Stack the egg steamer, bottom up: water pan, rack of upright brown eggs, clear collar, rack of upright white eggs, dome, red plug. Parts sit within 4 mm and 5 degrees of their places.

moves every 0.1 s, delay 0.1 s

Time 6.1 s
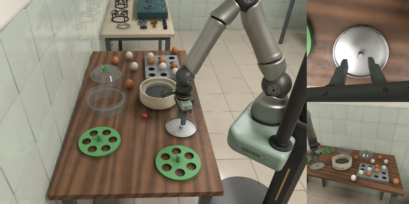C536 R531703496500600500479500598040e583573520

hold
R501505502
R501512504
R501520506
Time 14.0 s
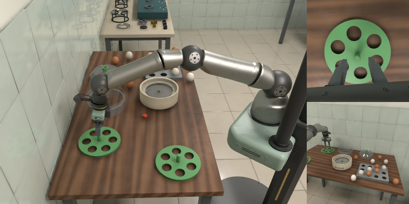C536 R442699475487599500496500600042e536626499

hold
R499505501
R499510501
R499517500
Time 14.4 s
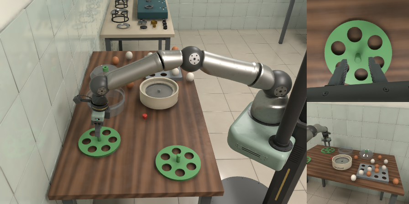C536 R442700475486599500496500600042e536627499

R499520500
R499517500
R499511500
R500505500
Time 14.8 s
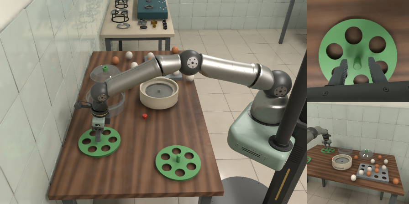C536 R442708475486599500496500600042e535630499

hold
hold
R500500500500500500471
hold
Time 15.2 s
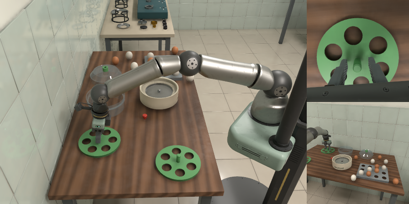C536 R442709475486599500496500600042e535631499

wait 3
R500500500500500500497
hold
hold
R500493500500500500496
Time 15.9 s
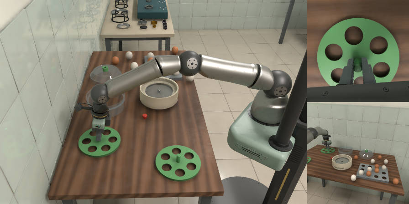C536 R442709475486599499496500600015e535631499

R501484501500501500500
R505472505500502500500
R510464512500503500500
R517463521500505500500
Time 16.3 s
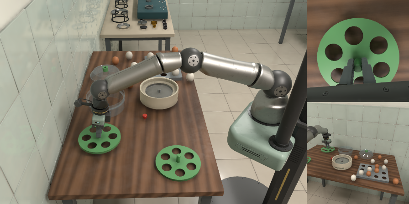C536 R442703476486599500498500600015e536626500

R524468529500507500500e521458527
R529475534500508500500
R532481536500508499500
R533486537500508499500
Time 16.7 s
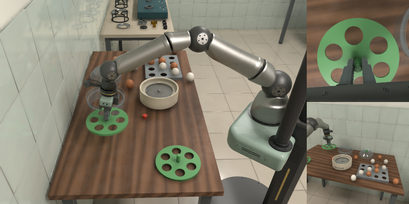C536 R452688488485599501508500600015e545608511

R533490539500508499500
R533493539500508500500
R533495539500507500500
R534495539500507499500
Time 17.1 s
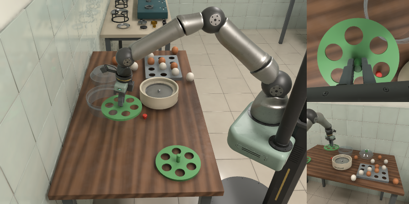C536 R466684505486599503520500598015e557593520

R533495539500508499500
R533495539500508500500e528482515
R533495539500508500500
R533496539500508500500
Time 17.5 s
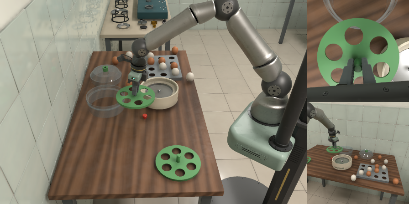C536 R481681523486599505531500595015e570584527

R534498538500507499500
R534500539500507499500
R533503539500508500500
R530508535500507500500
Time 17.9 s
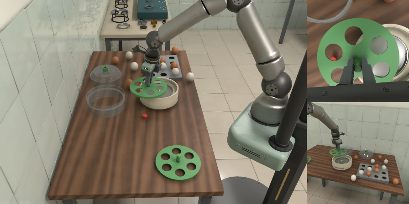C536 R495681541487599506542500591015e581578531

R527513531500505500500
R517515520
R508513509500501500500
R502508502
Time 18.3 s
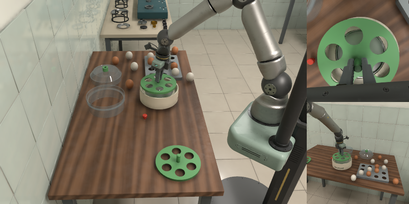C536 R506686554487599507549500587015e586576535

hold
hold
hold
R500505500
